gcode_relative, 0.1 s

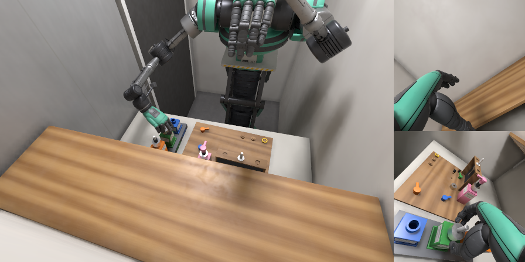R 481 -319 140, 0 0 -100, 27 96 0, 41, tips 15 19 124, 24 75 125, 6 75 125, -10 40 65, -21 39 57. L 582 1 624, 50 0 -87, -87 0 -50, 96, tips 15 12 123, 21 -106 124, 4 -106 125, -13 -107 122, -28 -104 102. Base. Camera 980 46 855, -57 -23 -78, -28 96 -8

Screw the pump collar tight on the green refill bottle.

T1 G91 G1 X0.4 Y0.2 Z-0.3 A0.0 B0.1 C11.6 S32.2
T1 M100 (index) 0.0 -1.0 0.0
T1 M100 (middle) 0.0 -1.4 0.6
